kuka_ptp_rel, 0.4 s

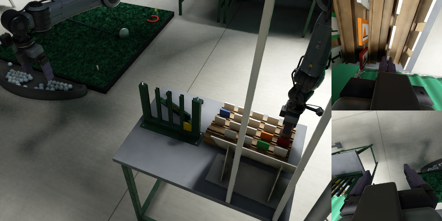R joints 16 5 18 83 -1 -100 -19, 501 -405 357, 0 0 -100, 0 -100 0, 94. L joints 29 52 -121 62 -4 -4 16, 161 496 71, 0 0 -100, -100 4 0, 5. Torso joints 787. Base. Camera 1054 428 1022, -61 -34 -72, -43 90 -6

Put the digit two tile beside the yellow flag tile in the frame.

R: PTP_REL {A1 -0.02, A2 0.08, A3 0.07, A4 0.04, A5 -0.03, A6 -0.05, A7 -0.06}
L: PTP_REL {A1 9.67, A2 12.12, A3 -1.98, A4 21.25, A5 -5.01, A6 -8.64, A7 -2.90}
L: GRIP(0.0)
